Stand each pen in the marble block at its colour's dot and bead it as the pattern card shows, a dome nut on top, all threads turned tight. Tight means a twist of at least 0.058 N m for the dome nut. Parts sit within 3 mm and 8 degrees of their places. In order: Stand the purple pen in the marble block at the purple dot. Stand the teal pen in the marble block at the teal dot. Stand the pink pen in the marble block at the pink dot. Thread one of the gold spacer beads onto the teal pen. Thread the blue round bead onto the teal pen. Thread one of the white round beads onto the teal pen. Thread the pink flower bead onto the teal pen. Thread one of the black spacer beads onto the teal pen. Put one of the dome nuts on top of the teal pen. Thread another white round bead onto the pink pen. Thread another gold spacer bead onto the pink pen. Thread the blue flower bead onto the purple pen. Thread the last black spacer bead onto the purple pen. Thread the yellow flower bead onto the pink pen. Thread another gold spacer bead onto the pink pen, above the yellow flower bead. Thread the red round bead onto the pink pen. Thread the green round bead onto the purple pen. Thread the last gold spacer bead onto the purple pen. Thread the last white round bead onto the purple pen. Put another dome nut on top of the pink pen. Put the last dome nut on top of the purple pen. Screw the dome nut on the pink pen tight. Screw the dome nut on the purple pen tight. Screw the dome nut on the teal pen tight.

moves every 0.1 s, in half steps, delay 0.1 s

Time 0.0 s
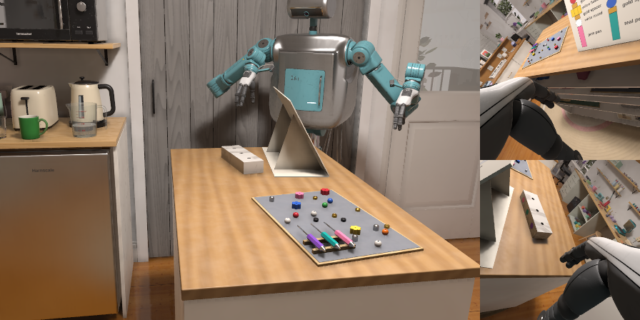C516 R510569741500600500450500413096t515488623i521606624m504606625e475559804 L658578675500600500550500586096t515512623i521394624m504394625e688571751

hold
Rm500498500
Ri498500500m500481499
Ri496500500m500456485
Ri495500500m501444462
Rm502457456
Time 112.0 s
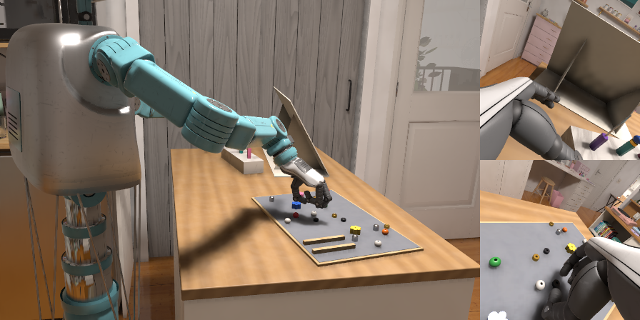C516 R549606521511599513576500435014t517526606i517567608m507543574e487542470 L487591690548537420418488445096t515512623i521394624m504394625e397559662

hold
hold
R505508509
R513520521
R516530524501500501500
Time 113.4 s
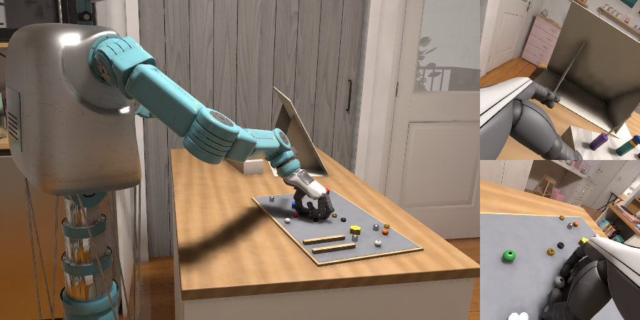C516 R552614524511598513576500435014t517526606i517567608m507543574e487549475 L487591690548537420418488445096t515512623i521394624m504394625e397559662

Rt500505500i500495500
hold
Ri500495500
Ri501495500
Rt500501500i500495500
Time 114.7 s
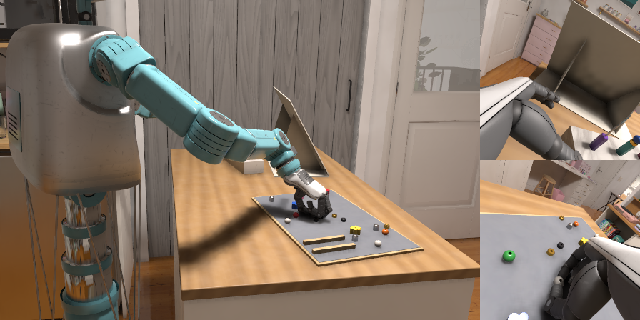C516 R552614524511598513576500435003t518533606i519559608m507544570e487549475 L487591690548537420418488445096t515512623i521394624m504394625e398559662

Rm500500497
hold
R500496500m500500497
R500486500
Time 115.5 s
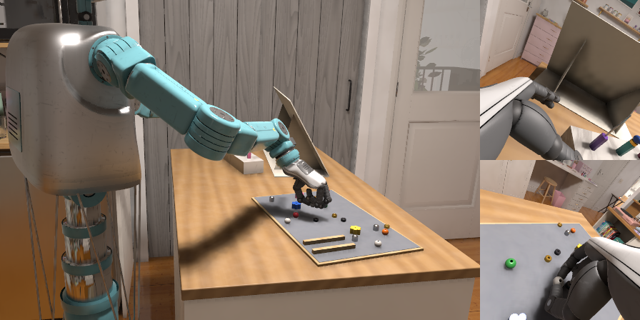C516 R550605528511598514579500438004t518533606i519559608m507544564e489546475 L487591690548537420418488445096t515512623i521394624m504394625e398559662

R471440582500480500500
R469442586499478501500
R469448589499478501500
R467454593500478500500
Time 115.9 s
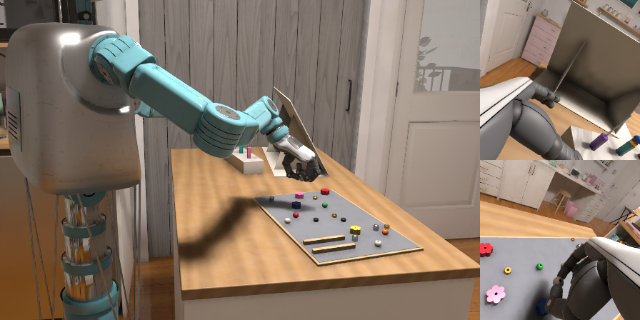C516 R544592546508599515587500451004t518533606i519559608m507545564e492548482 L487591690548537420418488445096t515512623i521394624m504394625e398558662

R466464597500476500500
R463472600501476501500e520514565
R464478601501476501500e520512568
R464478601500474500500e517510573
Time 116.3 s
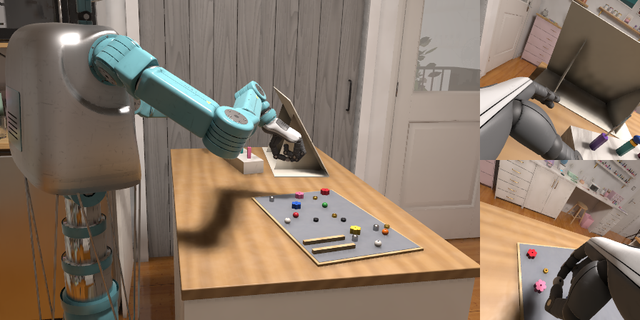C516 R536586567505599516594500467004t518533606i519559608m507545564e497551496 L487591690548537420418488445096t515512623i521394624m504394625e398559662

R464478601500474500500
R464478601500476500500
R463480600501476501500
R466478600503474500500
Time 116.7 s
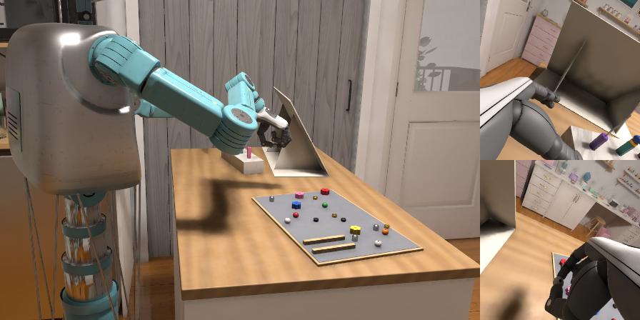C516 R527581589502599516599501485004t518533606i519559608m507545564e498553514 L487591690548537420418488445096t515512623i521394624m504394625e398559662

R466478600501474499500e504490577
R463478600500476500500e501484579
R463478600500476500500
R464478601501474499500
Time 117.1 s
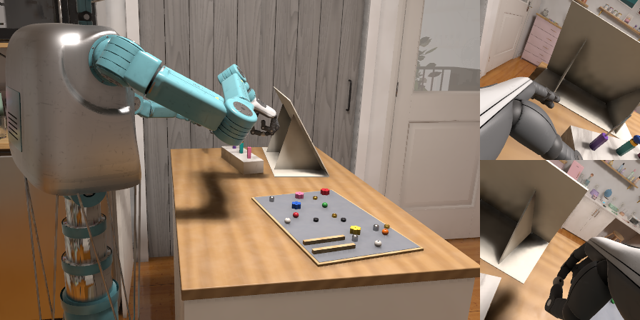C516 R519576610499599516600500503004t518533606i519559608m507545564e498550531 L487591690548537420418488445096t515512623i521394624m504394625e398559662

R464480601503474500500
R464484601501476501500
R464496601500476500500
R463510600501476499500e474480571
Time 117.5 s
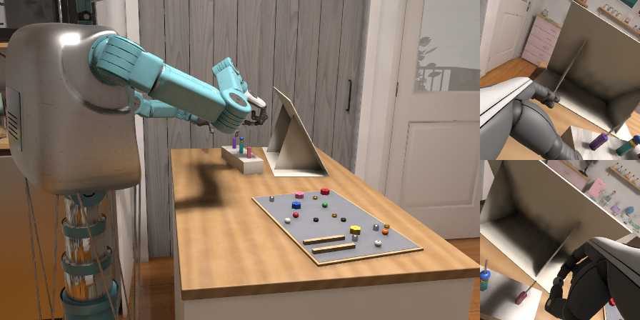C516 R511574632496599516598501522004t518533606i519559608m507545564e493547548 L487591690548537420418488445096t515512623i521394624m504394625e398559662

R468516587501478499500
R475518568503484500500
R485512543503490500500
R495506518
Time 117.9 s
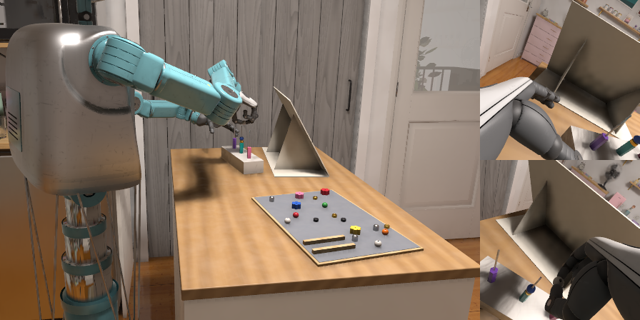C516 R505577647494599516594501534004t518533606i519559608m507545564e488544558 L487591690548537420418488445096t515512623i521394624m504394625e398559662

hold
hold
hold
hold
R498504513
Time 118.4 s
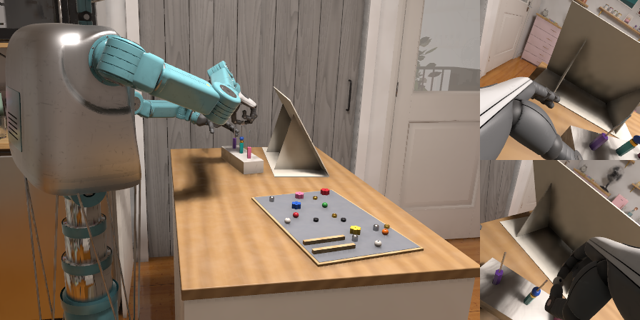C516 R505577647494598516594500534004t518533606i519559608m507545564e488544558 L487591690548537420418488445096t515512623i521394624m504394625e398559662

R494506524
R495504518
R498504507
R500506500
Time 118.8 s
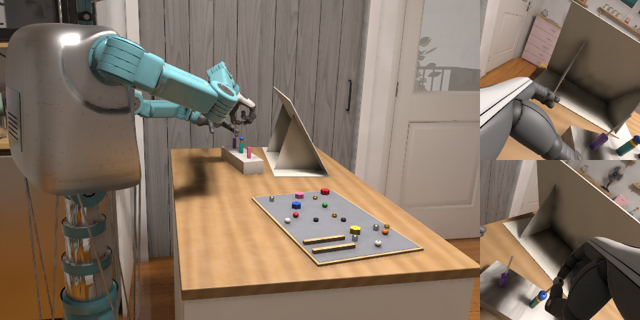C516 R505578650494598516594500534004t518533606i519559608m507545564e486544561 L487591690548537420418488445096t515512623i521394624m504394625e398559662

R500508500
R500506500
R500506500
hold
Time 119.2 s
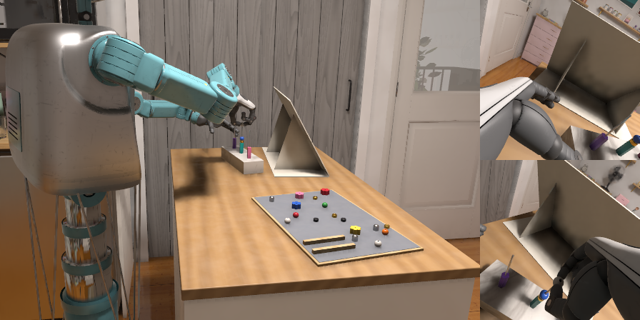C516 R505579650494598516594500534004t518533606i519559608m507545564e486544561 L487591690548537420418488445096t515512623i521394624m504394625e398559662

hold
hold
R500520500
R500538500
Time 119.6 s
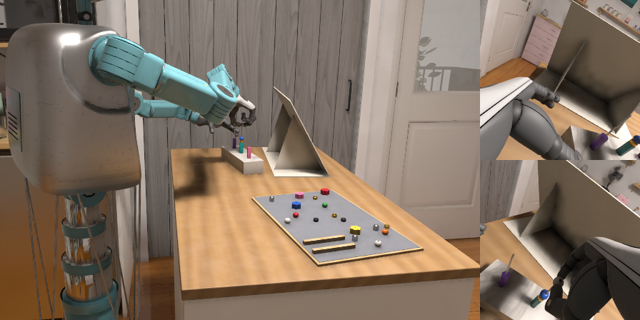C516 R505580650494598517594500534004t518533606i519559608m507545564e485545561 L487591690548537420418488445096t515512623i521394624m504394625e398559662

R499544499
R500536500
R500524500
hold
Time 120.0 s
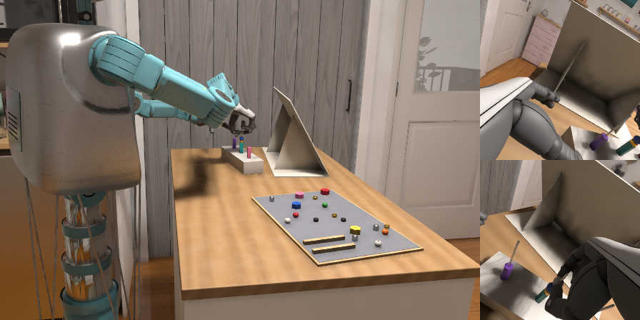C516 R505588650494598516594500534004t518533606i519559608m507545564e484548560 L487591690548537420418488445096t515512623i521394624m504394625e398559662

hold
hold
Rt500501499i500498499
Rt500500499i500499500
